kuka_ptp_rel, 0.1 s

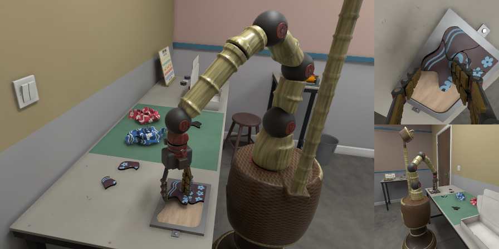R joints -34 -9 51 93 0 44 -89, 417 266 44, 0 0 -100, -83 -55 0, 68. Torso joints 118. Base. Camera 346 977 653, 5 -90 -43, -100 -8 5

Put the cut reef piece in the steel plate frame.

PTP_REL {A1 -0.08, A2 0.06, A3 0.11, A4 0.04, A5 0.00, A6 -0.21, A7 0.08}
GRIP(67.0)
